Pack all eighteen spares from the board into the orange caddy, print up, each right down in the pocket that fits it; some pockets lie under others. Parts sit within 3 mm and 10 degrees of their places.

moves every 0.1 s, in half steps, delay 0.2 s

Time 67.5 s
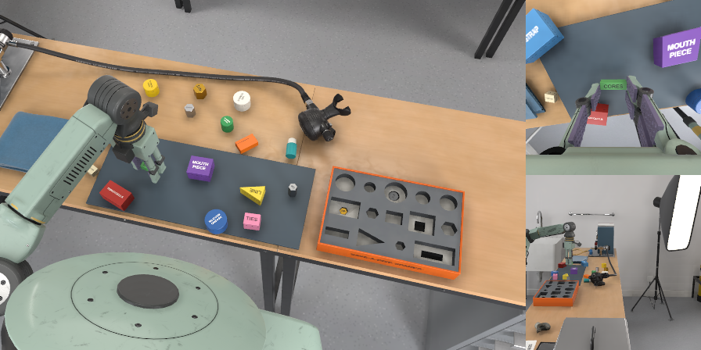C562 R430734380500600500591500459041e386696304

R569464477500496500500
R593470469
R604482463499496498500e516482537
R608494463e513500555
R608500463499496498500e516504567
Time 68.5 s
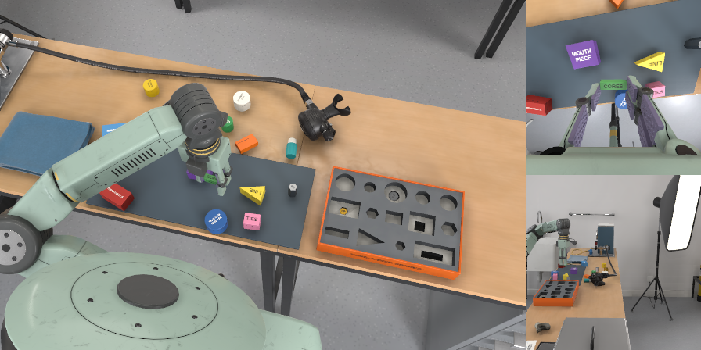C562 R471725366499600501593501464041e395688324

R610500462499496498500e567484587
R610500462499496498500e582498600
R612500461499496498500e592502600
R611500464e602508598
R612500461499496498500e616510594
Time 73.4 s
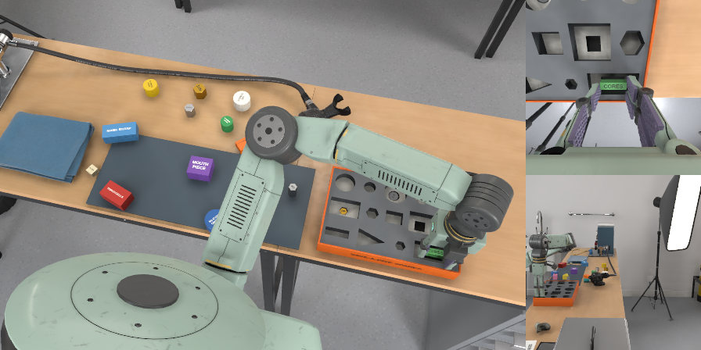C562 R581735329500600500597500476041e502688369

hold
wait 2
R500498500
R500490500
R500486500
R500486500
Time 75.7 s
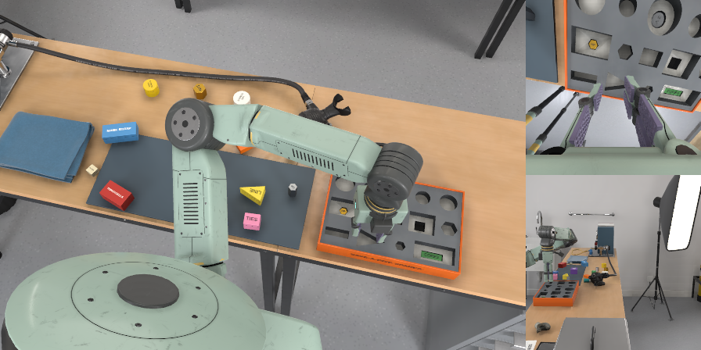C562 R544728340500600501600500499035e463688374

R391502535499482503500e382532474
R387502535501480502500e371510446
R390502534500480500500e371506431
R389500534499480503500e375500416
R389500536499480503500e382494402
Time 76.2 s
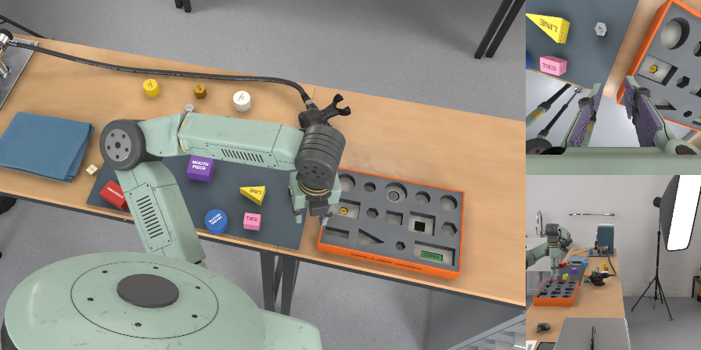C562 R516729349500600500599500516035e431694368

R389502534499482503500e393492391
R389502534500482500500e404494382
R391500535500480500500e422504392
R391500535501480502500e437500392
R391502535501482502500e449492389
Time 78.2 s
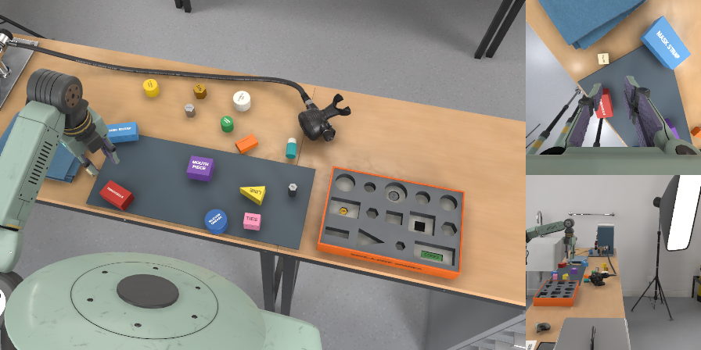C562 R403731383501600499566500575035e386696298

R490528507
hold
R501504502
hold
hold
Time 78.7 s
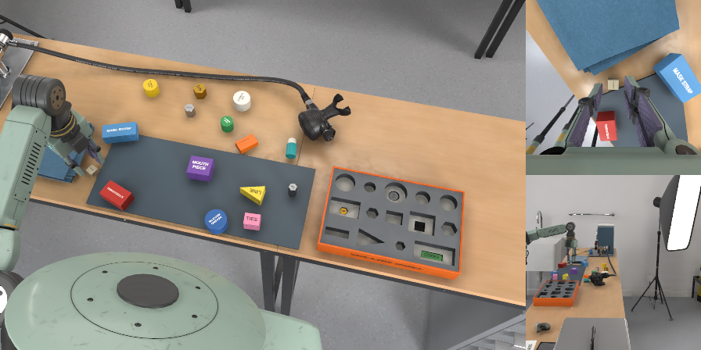C562 R395738386500600499562500579035e384699299

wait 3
R502510499
R501518497
R501524497
R500524500
R500520500
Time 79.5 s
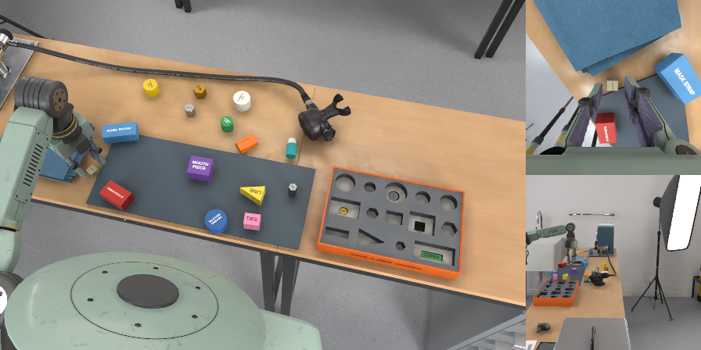C562 R395740386500600500562500579035e384700299

R500514500
hold
hold
R500500500500500500479
hold
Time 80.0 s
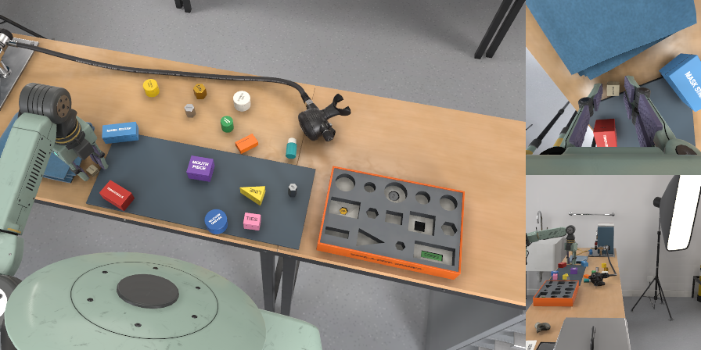C562 R395744385500600500562500579035e384702298

hold
hold
hold
hold
hold
hold
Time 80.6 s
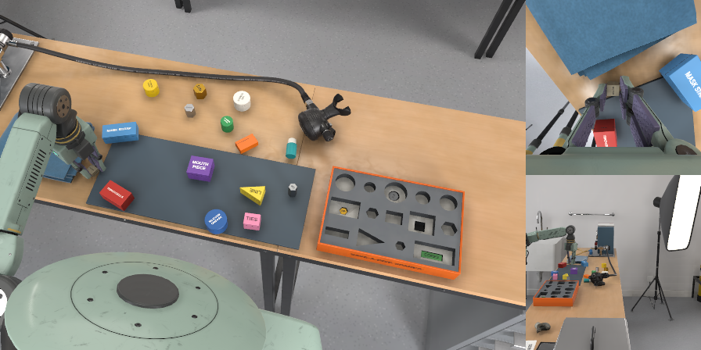C562 R395744385500600500562500579020e384702298

R500498500
R500492500500500500493
R500484500500500500504
R501472502
R503466501
R500470500
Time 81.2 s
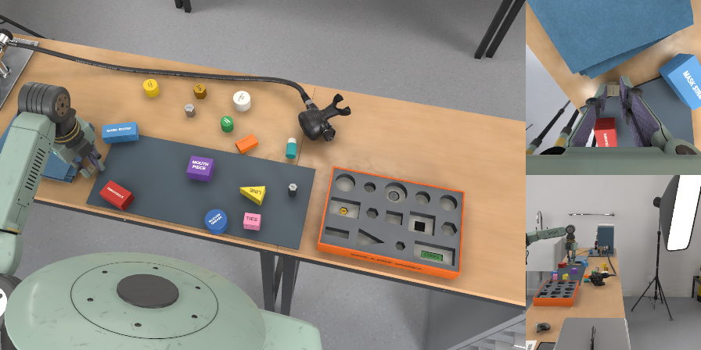C562 R395742385500600500562500579019e384701298

R499482498
R500492500
hold
hold
hold
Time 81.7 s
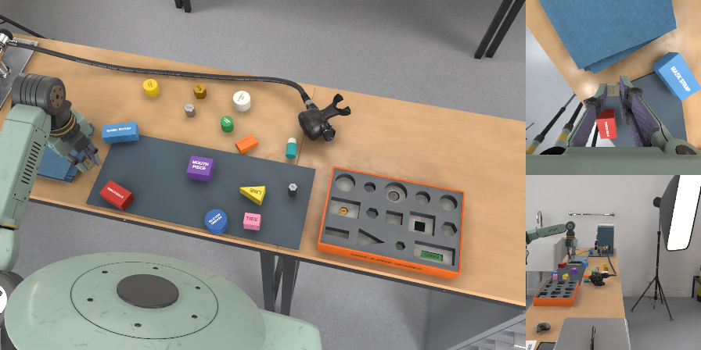C562 R395736385500600500562500579019e385698299

R504486498500504500500
R514472496500506500500
R544460490500512500500
R574462484500516500500
R600470479500518500500
R609484475499518498500
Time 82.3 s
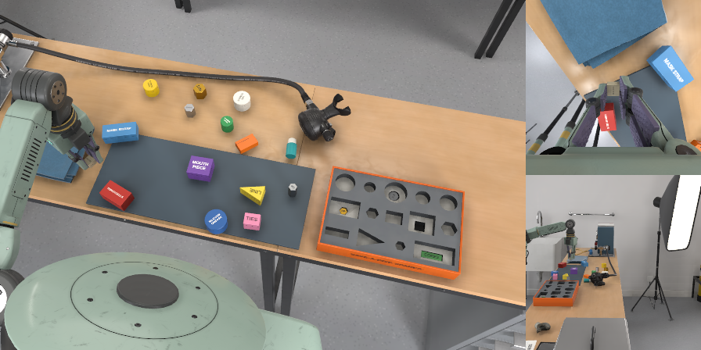C562 R399732385500600500565500576019e386696299

R615492475499520498500e504494516
R614496476499520498500
R617498474499522498500
R617498474499520498500
R615500475499520498500
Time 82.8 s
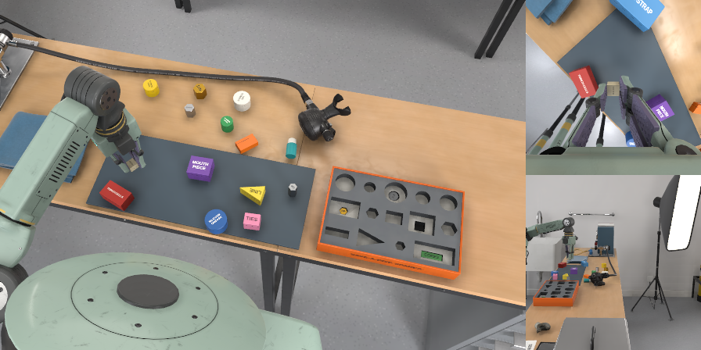C562 R426727379499600500577500564019e387692302

R615500475499520498500e517488556
R618500476499520498500e516502574
R618498476499520498500e523498579
R618498476499522498500e531498589
R615498475499520498500e538502595
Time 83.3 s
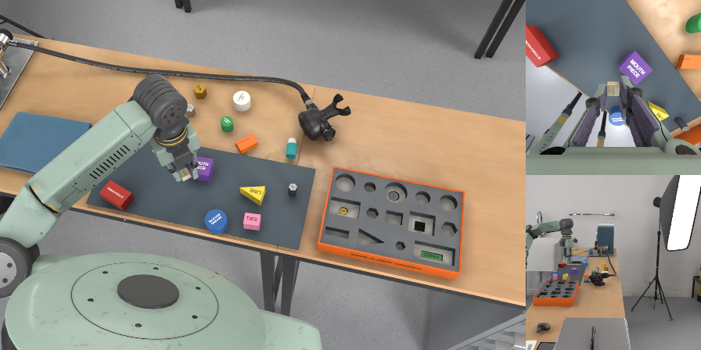C562 R455727373499600500587501549019e391688314

R615500475499520498500e550490592
R615500475499520498500
R617498474499520498500e572478587
R615498475499520498500e577494593
R616500477499520498500e589506601
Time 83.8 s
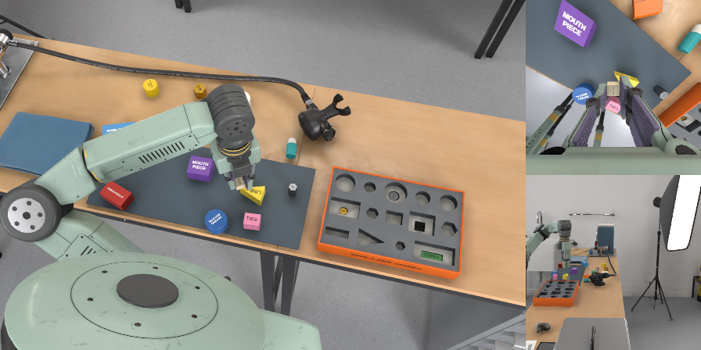C562 R485727366499600500595501532019e403684336

R614500478501520497500e597504591
R618498476501520497500e609510588
R614498476499520498500e613510576
R614500476499520498500e616498559
R614500476501520497500e619502550
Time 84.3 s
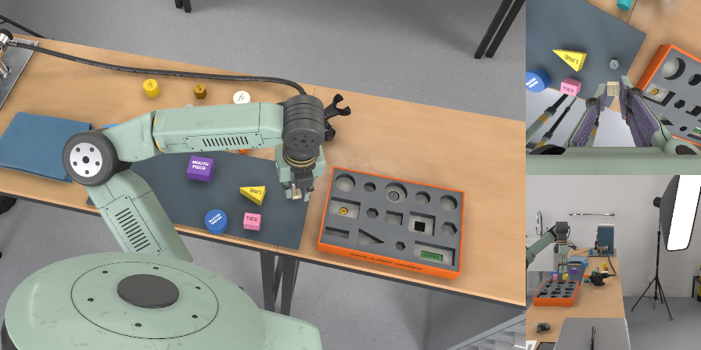C562 R515726360500600500599500515019e427684360

R615498475501520497500e625512545
R616500477499520498500e627510533
R616500477502520499500e621494514
R614498476502520499500e616490503
R614500476501520497500e613496495
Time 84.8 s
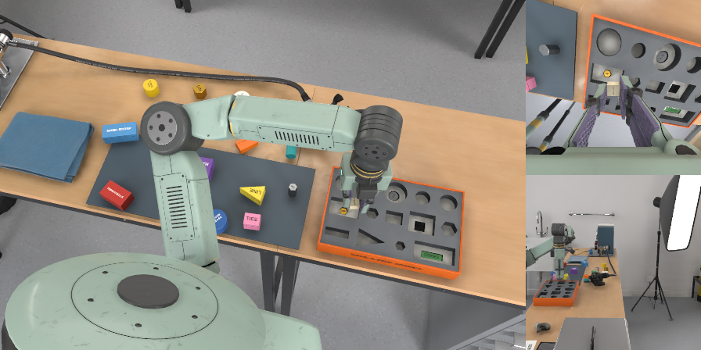C562 R544726354499600499600501497019e458685373

R612504478501520497500e609502491
R594512482501518497500
R574516486501514497500
R543522493
R515522500
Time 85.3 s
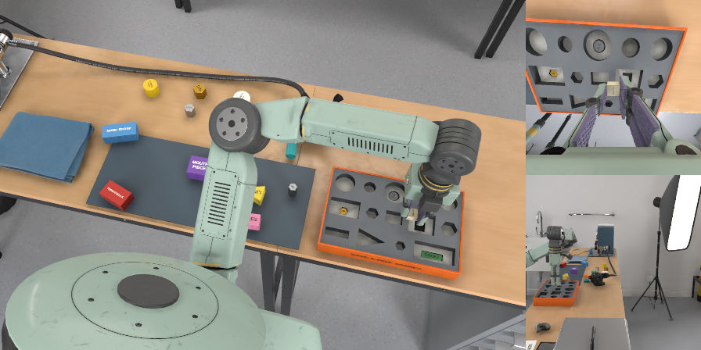C562 R572727347499600500598501480019e488685372

R502516504
hold
hold
hold
hold
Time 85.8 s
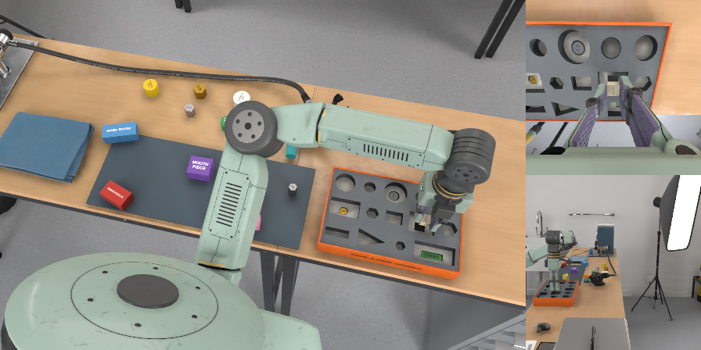C562 R578731347500600500597500477019e492686371

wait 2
R498506501500502500500
R498512501
R498518501
R500520500
R500524500
R500528500
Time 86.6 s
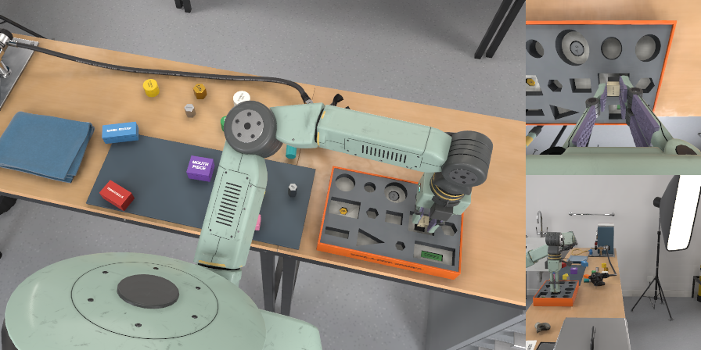C562 R577733347500600500597500476019e492687372

R500526500
R500522500
R500512500
hold
hold
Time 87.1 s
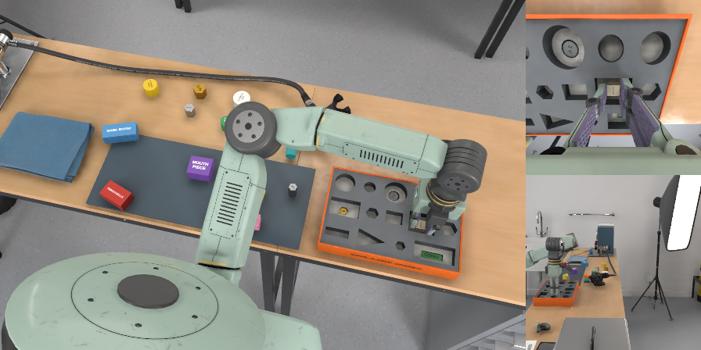C562 R577740347500600500597500476019e492690373

R500500500500500500515
R500500500500500500503
hold
hold
R500498500
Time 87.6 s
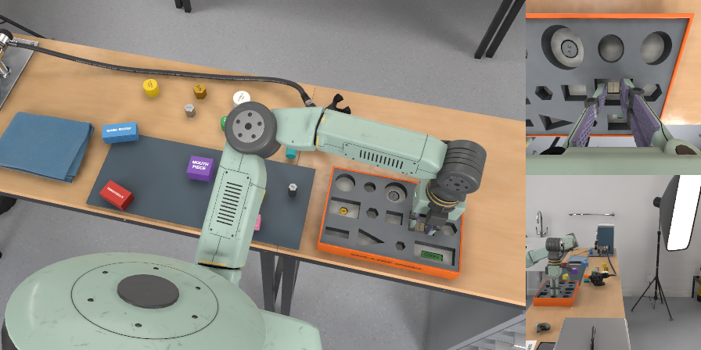C562 R577740347500600500597500476022e492690373

R500492500
R500486500
R500486500
R500490500
hold
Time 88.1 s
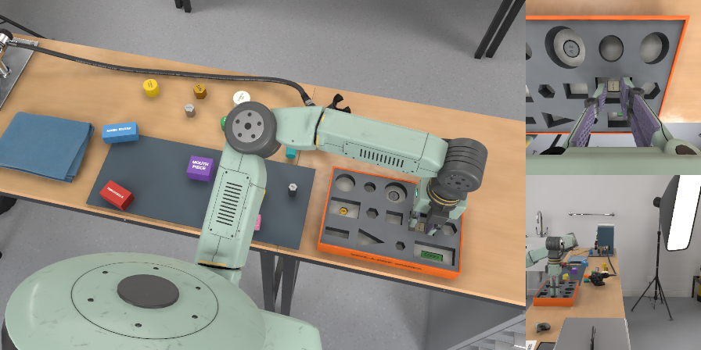C562 R577738347500600500597500476022e492689373

hold
hold
R500486500
R496470502
R475450508500504500500
R449442517500508500509
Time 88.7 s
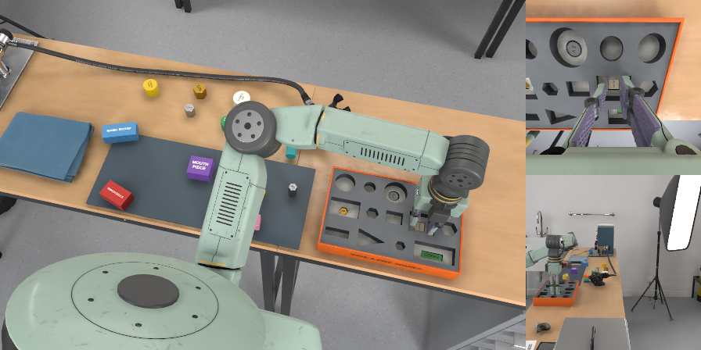C562 R577735347500600500597500476022e492688372

R420450525500510500500
R400468531500512500500e407506516
R393486535500512500500
R389494536499512503500
R389498534499512503500
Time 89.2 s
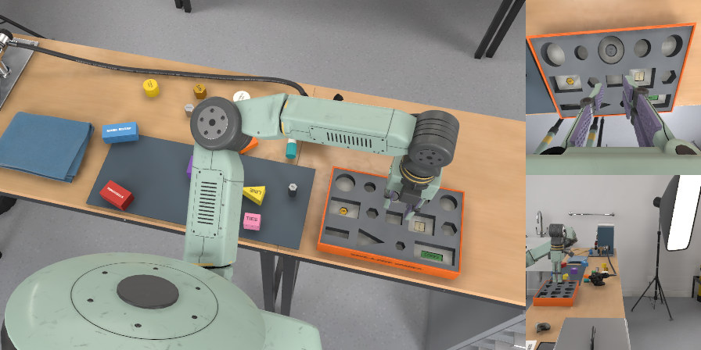C562 R560724352501600500595499468031e477685373

R390500534499512503500
R389500536501512502500
R391502535499512503500e390514475
R391506535499512503500e387510465
R394512532499512503500e386502453
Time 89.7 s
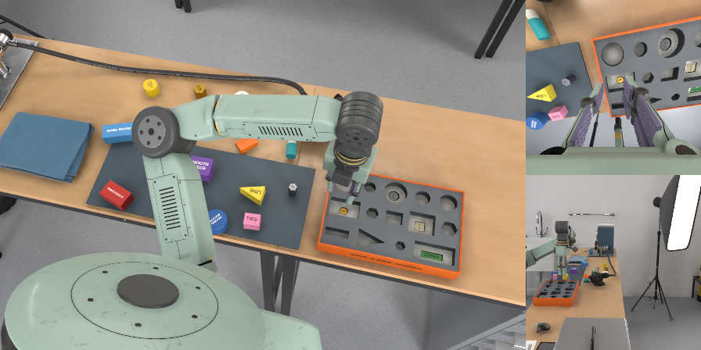C562 R532723361501600501591499459031e450691374

R413522526501510502500e409512460
R437530520501508502500e431508464
R468532511e461500475
R487526505e480490483
R498514501e494490492
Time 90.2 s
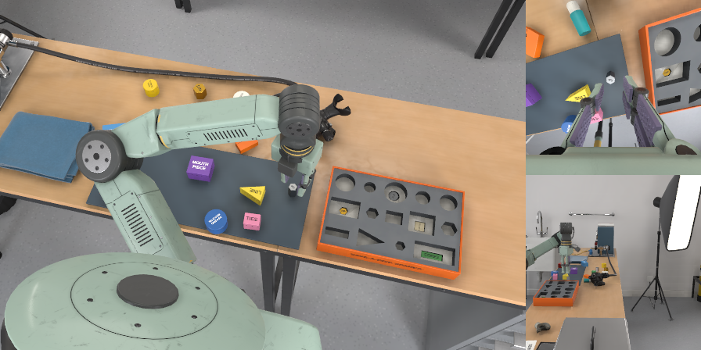C562 R510728368501600500587500451031e425694364

R500506500
hold
hold
hold
R502508499
R504518498500502500500
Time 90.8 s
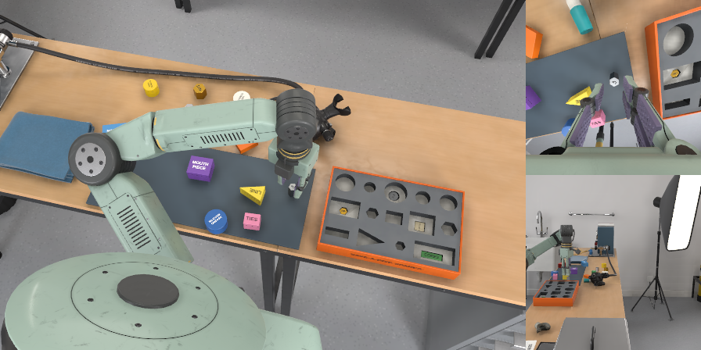C562 R510731368500600500587500451031e422693362

R504528498
R502530499
R500524500
R500516500
hold
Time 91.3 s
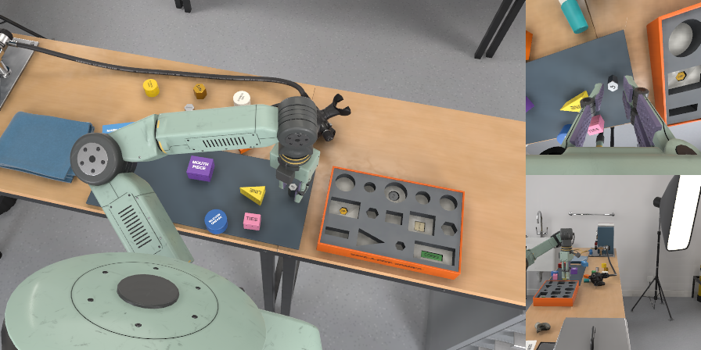C562 R510737368500600500587500450031e422694362

hold
hold
R500500500500500500478
hold
hold
hold
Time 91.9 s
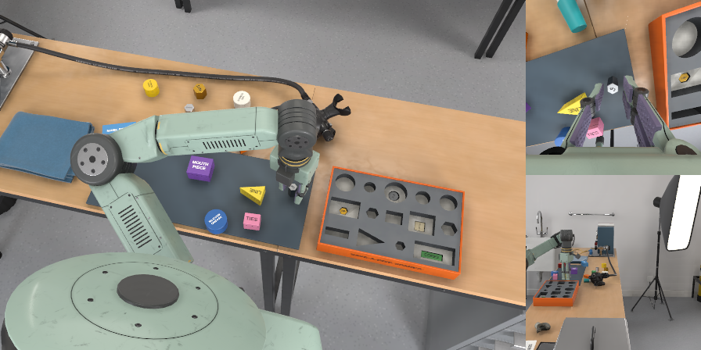C562 R510738368500600500587500450031e422695363

hold
hold
hold
hold
R500496500
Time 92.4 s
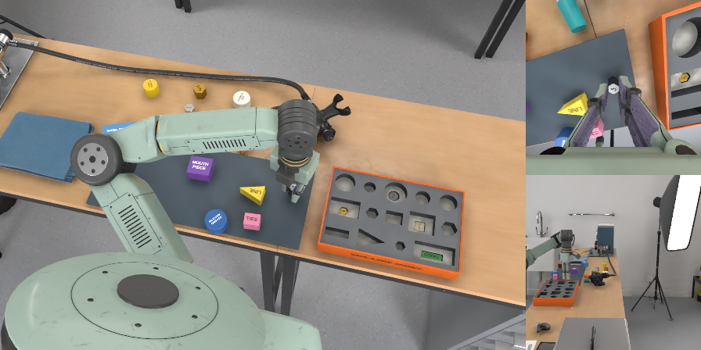C562 R510738368500600500587500450016e422695363

R500488500
R500476500
R500468500
R500468500
R500476500
R500486500
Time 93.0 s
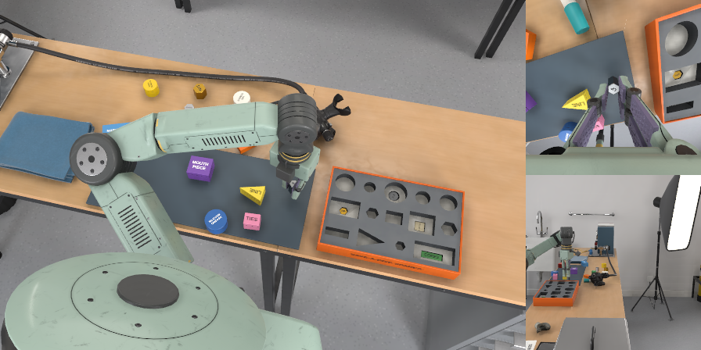C562 R510733368500600500587500450016e422694362

hold
hold
hold
R503486497
R512474493500502500500
R536462478500506500500
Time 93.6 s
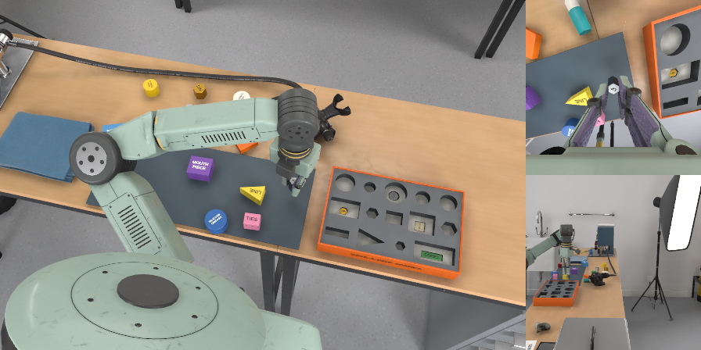C562 R510731368500600500587500450016e423692362

R560462462500510500500
R580470449500512500500
R591482442499512498500e589470525
R597490437499512498500e606496540
R597496437499512498500e609500536
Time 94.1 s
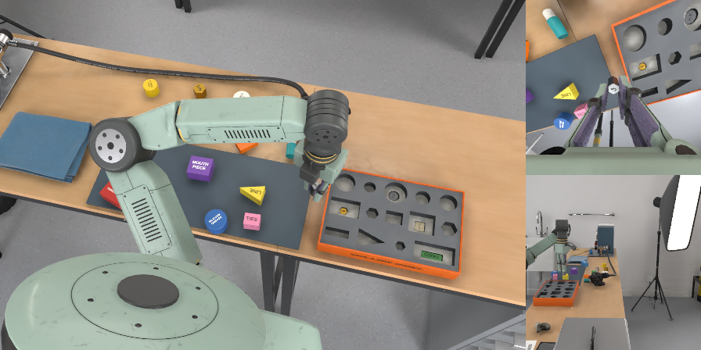C562 R523722359500600500583500444016e434684364

R597498437499512498500e615504531
R595500438499512498500e617508524
R592502441499512498500e611502511
R591504442499512498500e604496499
R577510450501510497500e594514501
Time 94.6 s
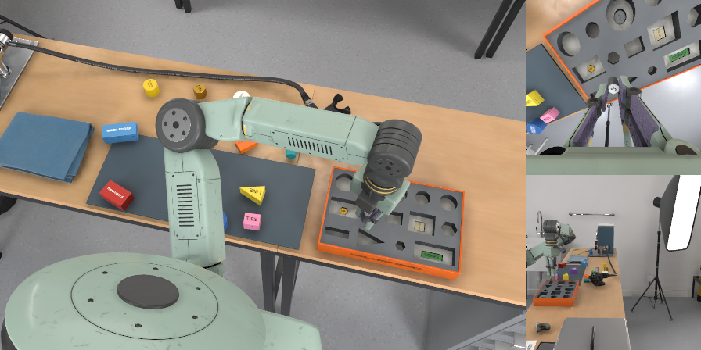C562 R548721343500600500576500435016e463683372

R560516462501508497500e576526505
R534522479e542522506
R512522493
R500514500
R499506503
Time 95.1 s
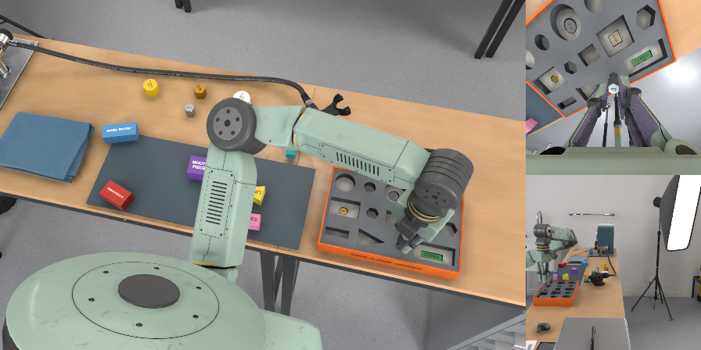C562 R564725333501600500572499430016e485686373

hold
hold
hold
R500508500499500498500
R500516500498500496500
R500520500
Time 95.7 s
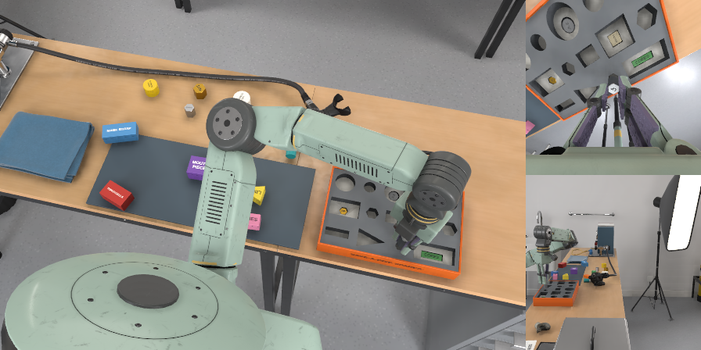C562 R564726334501600500572499430016e485687373

R500518500
R500520500
R500522500
R500520500
R500516500
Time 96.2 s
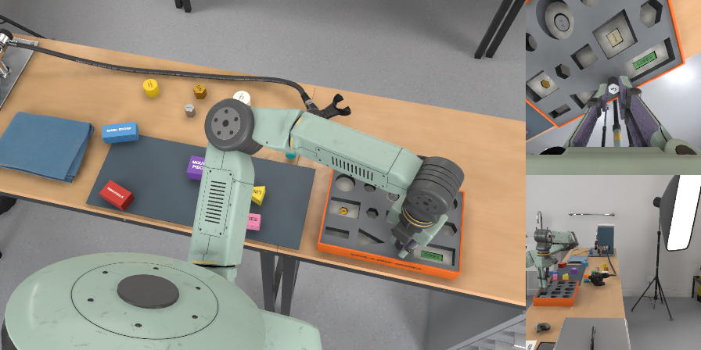C562 R564732334503600499572498430016e483689375

R500508500
hold
R500502500
hold
R500502500500498500514
R500502500500498500505
R500500500500500500500
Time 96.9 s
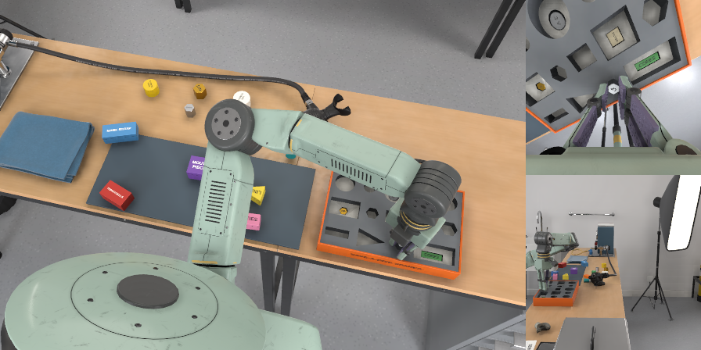C562 R564734334503600499572497430016e483690375

hold
R500498500
R500486500
R498468501
R492438501500494500500
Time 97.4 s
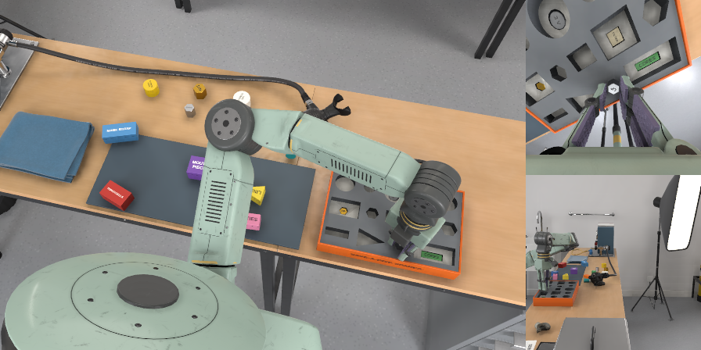C562 R564734334503600499572497431021e483690375

R478420505500486500528
R446432512500482500500e451474492
R415462521501478502500e418492502
R394490527499476503500e398508506
R385504527499476503500e384518504
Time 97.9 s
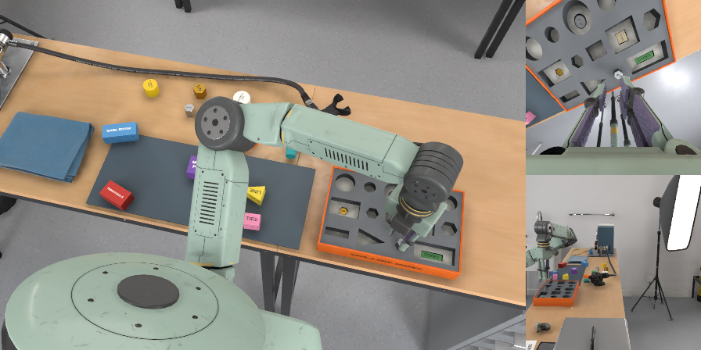C562 R558720335503600500577497437025e478684373

R383512526499478503500e382526498
R385514527499478503500e383532491
R384514528500476504500e382534483
R385514527500476504500e375520462
R385514527499476503500e369512443
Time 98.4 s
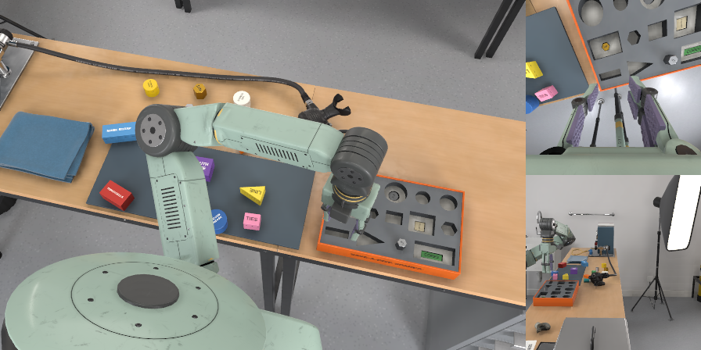C562 R530720341503600500588497453049e449689373

R385514527499476503500e364508425
R387514526499478503500e372508413
R391518525500478504500e382504400
R415530519499480503500e409504408
R441542514499484503500e434498422
